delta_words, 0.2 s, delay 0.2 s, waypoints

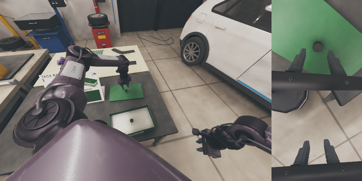R 353 588 81, 0 100 0, 33 0 94, 30. L -98 641 562, 0 100 0, 78 0 63, 46. Base. Head 36 50. Camera 721, 0 77 63, 100 0 0

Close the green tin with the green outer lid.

R right 1 near 1 tipaway 0 L down 8 away 3 tipaway 1 B500500500 E498501
